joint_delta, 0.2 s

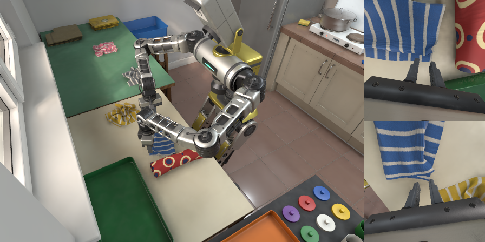R joints 74 43 -92 118 73 -85 169, 360 -136 41, 0 0 -100, 100 -6 0, 22. L joints 76 23 -90 89 77 -85 38, 452 63 40, 0 0 -100, 48 87 0, 25. Torso joints 375. Base. Camera 645 728 919, -33 -61 -72, -88 47 0

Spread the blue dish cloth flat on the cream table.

R373486634496439417532500 L490499500495491505558500 T499 B500500500
